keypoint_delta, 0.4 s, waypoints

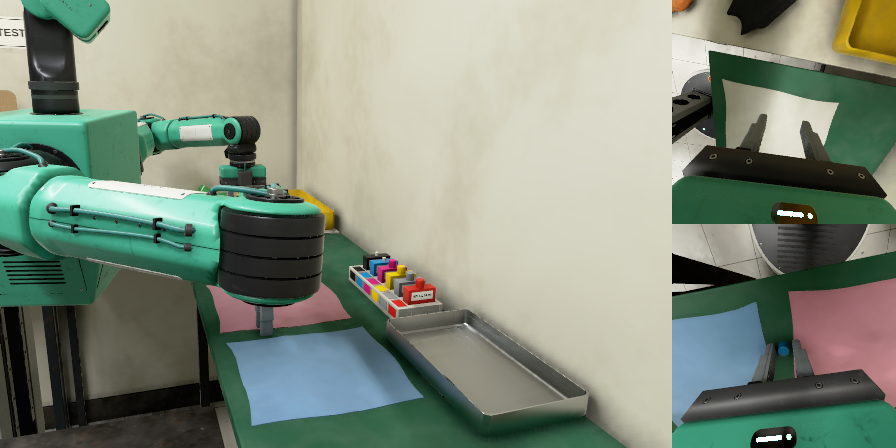R -115 412 891, 0 100 0, -34 0 94, 25. L -230 333 1389, 0 100 0, 94 0 33, 50. Base. Camera 428, 1 25 97, 100 -2 0

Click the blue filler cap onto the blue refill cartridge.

R501500500498499504501499496 B500500500
